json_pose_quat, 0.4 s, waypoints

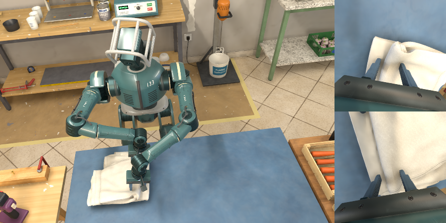R 380 -50 48, 2 -18 -98, 2 -98 18, 51. L 531 -60 49, 1 -19 -98, 1 -98 19, 51. Base. Camera 1245 93 1289, -70 3 -72, 10 99 -6
{"right": {"position": [0.380, -0.050, 0.048], "rotation": [0.091, 0.996, 0.010, 0.009], "gripper": 0.051}, "left": {"position": [0.531, -0.060, 0.049], "rotation": [0.093, 0.996, 0.004, 0.003], "gripper": 0.051}, "base": [0.000, 0.000, 0.000]}

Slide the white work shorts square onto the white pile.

{"right": {"position": [0.381, -0.050, 0.045], "rotation": [0.070, 0.998, 0.006, 0.003], "gripper": 0.048}, "left": {"position": [0.531, -0.060, 0.045], "rotation": [0.072, 0.997, 0.009, -0.002], "gripper": 0.047}}
